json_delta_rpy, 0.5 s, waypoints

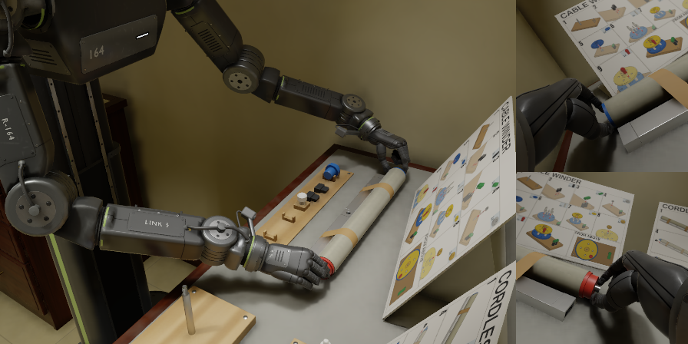R 534 -9 23, 41 50 -76, 90 -6 44, 8, tips 12 25 104, 13 54 105, 5 37 63, -8 34 56, -18 33 51. L 559 404 26, 40 -28 -87, -90 5 -43, 11, tips 11 -23 105, 12 -56 105, 5 -37 62, -8 -34 56, -18 -33 50. Base. Camera 792 -622 639, -45 73 -51, 86 50 -4

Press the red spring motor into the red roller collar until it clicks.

{"right": {"position": {"x": -1.1, "y": -4.8, "z": 1.2}, "rotation": {"roll": 0.1, "pitch": 0.0, "yaw": 0.3}, "grip": 0.11, "thumb": {"thumb_x": 1.4, "thumb_y": 0.2, "thumb_z": 0.6}, "index": {"index_x": -0.1, "index_y": -0.5, "index_z": 0.0}, "middle": {"middle_x": -0.1, "middle_y": -0.8, "middle_z": -0.3}, "ring": {"ring_x": 0.0, "ring_y": -0.5, "ring_z": -0.5}, "little": {"little_x": 0.1, "little_y": 0.0, "little_z": 0.1}}, "left": {"position": {"x": -0.3, "y": 4.5, "z": 0.5}, "rotation": {"roll": -0.1, "pitch": 0.0, "yaw": -0.4}, "grip": 0.15, "thumb": {"thumb_x": 4.4, "thumb_y": 1.7, "thumb_z": -0.1}, "index": {"index_x": 0.5, "index_y": 0.4, "index_z": 0.0}, "middle": {"middle_x": -0.1, "middle_y": 0.1, "middle_z": 0.0}, "ring": {"ring_x": 0.0, "ring_y": 0.0, "ring_z": 0.1}, "little": {"little_x": 0.2, "little_y": -0.1, "little_z": 0.0}}, "base": {"forward": -0.1, "left": 0.1, "turn_left": 0.0}}
